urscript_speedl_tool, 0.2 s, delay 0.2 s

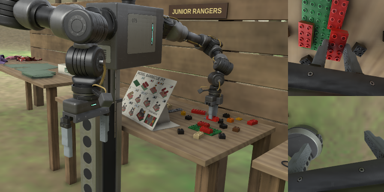R -134 289 675, 0 100 0, -58 0 -81, 110. L 396 464 1521, 1 100 0, 73 0 69, 31. Base. Camera 541, 1 23 97, 100 -3 0

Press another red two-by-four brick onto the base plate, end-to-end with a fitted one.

speedl(in_tool([0.000, 0.000, 0.000, 0.00, 0.00, 0.00]), a=5) # right
rq_move(0) # right
speedl(in_tool([0.073, -0.101, 0.039, -0.02, -0.02, 0.04]), a=5) # left
rq_move(255) # left
set_base([0.000, 0.000, 0.00])
